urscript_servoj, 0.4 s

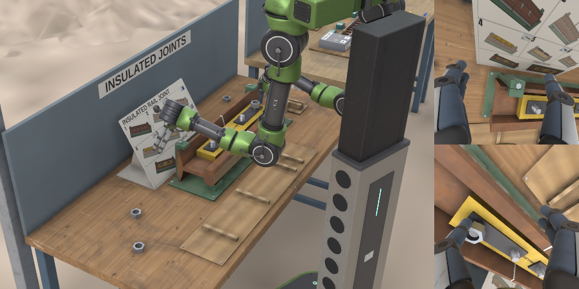R joints -10 4 98 -20 -67 -148, 550 -174 142, 0 0 -100, -94 33 0, 116, tips 0 -70 144, 12 63 147, -12 63 147. L joints 30 0 107 54 -84 85, 541 341 210, 47 -1 -88, 41 -88 23, 126, tips 0 75 145, 12 -74 146, -12 -73 147. Torso joints 768. Base. Camera -1097 1421 1415, 66 -53 -54, -63 -78 0
servoj([-0.1744, 0.0701, 1.7061, -0.3494, -1.1631, -2.5909]) # right
rq_move(21) # right
set_thumb([0.000, -0.070, 0.144]) # right
set_index([0.012, 0.063, 0.147]) # right
set_middle([-0.012, 0.063, 0.147]) # right
servoj([0.5189, -0.0053, 1.8669, 0.9481, -1.4732, 1.4779]) # left
rq_move(0) # left
set_thumb([0.000, 0.075, 0.145]) # left
set_index([0.012, -0.074, 0.146]) # left
set_middle([-0.012, -0.073, 0.147]) # left
set_torso([0.768])
set_base([0.000, 0.000, 0.0000])

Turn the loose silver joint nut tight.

servoj([-0.2776, 0.1129, 1.6459, -0.4113, -1.1889, -2.4816]) # right
rq_move(36) # right
set_thumb([0.000, -0.062, 0.146]) # right
servoj([0.5153, 0.0011, 1.8571, 0.9457, -1.4696, 1.4786]) # left
set_index([0.012, -0.073, 0.147]) # left
set_base([0.000, 0.000, 0.0009])
